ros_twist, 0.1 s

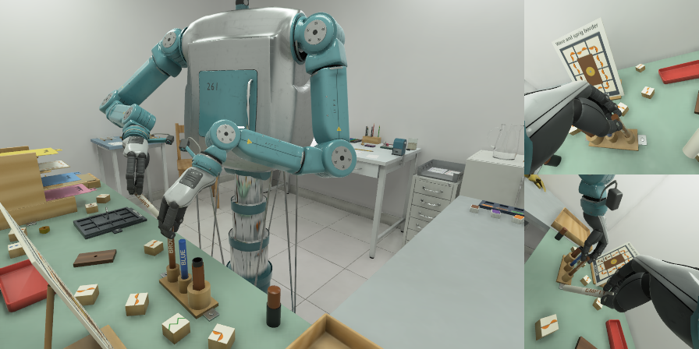R 374 -80 179, 31 18 -93, 64 68 35, 8, tips 15 35 125, 22 57 125, 5 59 125. L 412 69 130, 8 -30 -95, -97 -24 -1, 6, tips 14 -36 125, 25 -56 126, 6 -57 125. Base. Camera 803 512 417, -83 -48 -28, -50 87 1

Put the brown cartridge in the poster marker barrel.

right_twist: {linear: {x: 0.000, y: 0.000, z: 0.000}, angular: {x: 0.00, y: 0.00, z: 0.00}}
right_gripper: {position: 0.000}
right_thumb: {thumb_x: 0.000, thumb_y: 0.000, thumb_z: 0.000}
right_index: {index_x: 0.000, index_y: 0.000, index_z: 0.000}
right_middle: {middle_x: 0.000, middle_y: 0.000, middle_z: 0.000}
left_twist: {linear: {x: 0.015, y: 0.028, z: 0.150}, angular: {x: -0.10, y: -0.26, z: 0.00}}
left_gripper: {position: 0.000}
left_thumb: {thumb_x: 0.000, thumb_y: 0.000, thumb_z: 0.000}
left_index: {index_x: 0.000, index_y: 0.000, index_z: 0.000}
left_middle: {middle_x: 0.000, middle_y: 0.000, middle_z: 0.000}
cmd_vel: {linear: {x: 0.000, y: 0.000}, angular: {z: 0.00}}
